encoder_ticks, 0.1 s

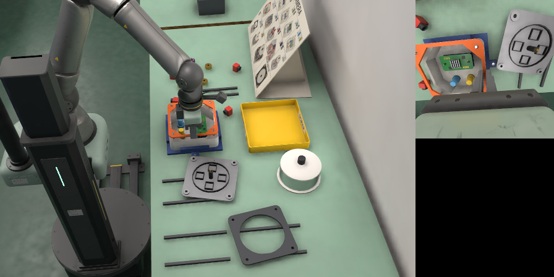R joints 66 20 -51 115 19 54 -37, -104 -405 876, 0 0 -100, -100 -1 0, 6. Torso joints 383. Base. Camera -1079 -398 1912, 67 -3 -74, -8 -100 -3
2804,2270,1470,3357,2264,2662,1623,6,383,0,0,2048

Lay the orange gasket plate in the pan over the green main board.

2812,2280,1477,3364,2275,2648,1612,0,383,0,0,2048
